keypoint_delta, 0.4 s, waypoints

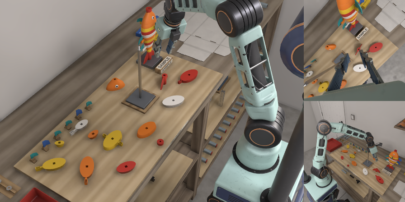R 44 905 1208, -15 94 30, 90 0 44, 41. Base. Camera 1121, 0 70 71, 100 0 0

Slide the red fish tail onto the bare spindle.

R515521520491501455456501497 B500500500
